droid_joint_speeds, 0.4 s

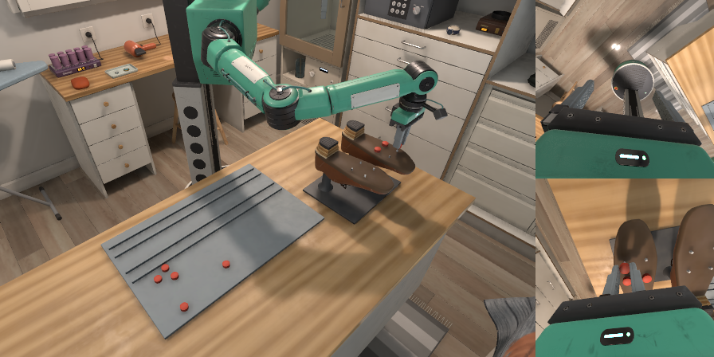R joints 80 54 -68 71 -100 102 55, 667 -472 185, -1 0 -100, -63 -78 0, 19. L joints 121 45 -89 119 -59 100 -104, 416 184 371, 0 0 -100, 0 -100 0, 110. Torso joints 633. Base. Camera 376 -1391 797, -9 75 -65, 99 12 0

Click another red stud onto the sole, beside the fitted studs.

[-0.06, 0.01, -0.01, 0.01, -0.01, -0.06, 0.00, 0.91, 0.00, 0.00, 0.00, 0.00, 0.00, 0.00, 0.00, 0.00, 0.000, 0.000, 0.000, 0.000]
